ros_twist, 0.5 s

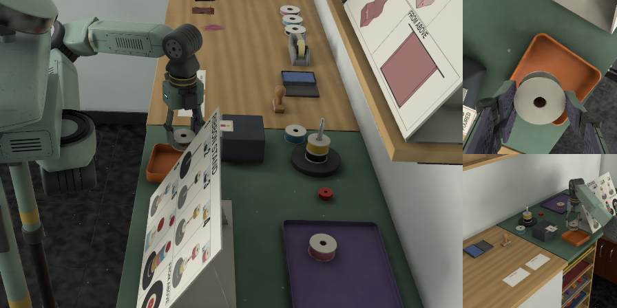R 495 140 106, 1 1 -100, -96 -29 -2, 55. Base. Camera 339 -1027 910, 19 79 -59, 98 -19 5

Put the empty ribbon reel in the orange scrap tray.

twist: {linear: {x: -0.028, y: 0.001, z: -0.057}, angular: {x: -0.01, y: 0.00, z: -0.10}}
gripper: {position: 0.054}
cmd_vel: {linear: {x: 0.000, y: 0.000}, angular: {z: 0.000}}
